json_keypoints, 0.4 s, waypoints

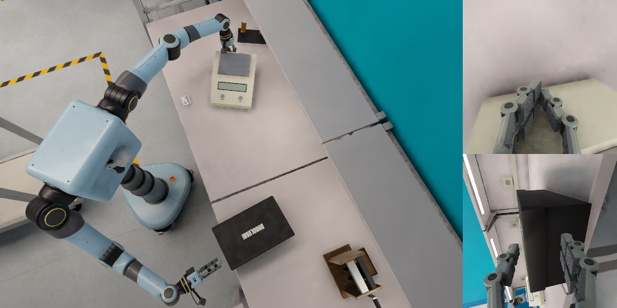R 635 -187 902, 56 80 -22, -13 -18 -98, 57. L 242 863 867, 25 0 -97, 95 20 25, 0. Camera 649 -56 2103, -13 28 -95, 92 40 -1
{"right": {"points": [567.7, -282.2, 928.2, 640.2, -179.7, 939.5, 630.1, -193.4, 864.0]}, "left": {"points": [211.8, 863.0, 982.8, 251.4, 865.2, 869.1, 232.5, 861.3, 864.1]}}

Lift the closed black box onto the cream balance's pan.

{"right": {"points": [568.1, -281.3, 927.9, 640.7, -178.8, 939.1, 630.5, -192.6, 863.6]}, "left": {"points": [205.5, 855.8, 974.8, 251.0, 853.4, 863.4, 232.6, 847.8, 857.8]}}
